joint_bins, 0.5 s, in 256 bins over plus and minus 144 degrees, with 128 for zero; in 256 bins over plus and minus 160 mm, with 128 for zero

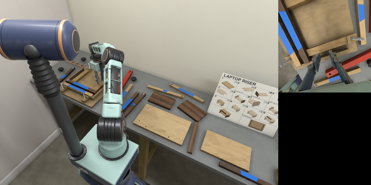R joints -27 59 34 63 -32 67 -25, 489 445 100, 0 0 -100, 100 -8 0, 36. Torso joints 402. Base. Camera -328 -325 991, 65 34 -68, 48 -88 2

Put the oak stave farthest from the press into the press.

137 128 128 129 128 127 122 67 128 128 128 128
